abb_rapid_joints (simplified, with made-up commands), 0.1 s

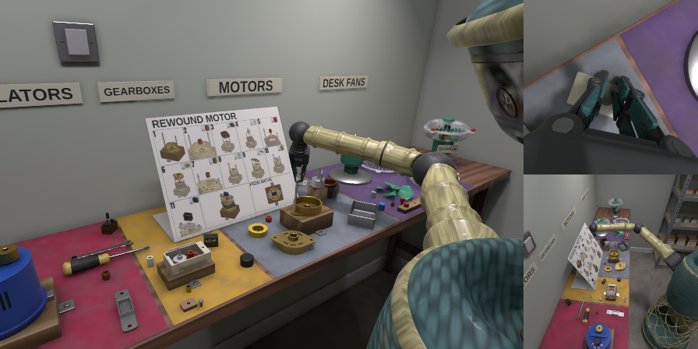R joints 140 82 43 78 -108 -84 67, 652 -939 32, 13 -39 -91, -95 -30 0, 19. Torso joints 553. Camera 175 270 518, 45 -82 -35, -87 -49 2
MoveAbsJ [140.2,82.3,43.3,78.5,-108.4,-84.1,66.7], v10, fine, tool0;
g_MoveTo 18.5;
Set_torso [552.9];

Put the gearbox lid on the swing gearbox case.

MoveAbsJ [140.3,82.2,43.3,78.3,-108.3,-84.2,66.5], v10, fine, tool0;
g_MoveTo 0.0;
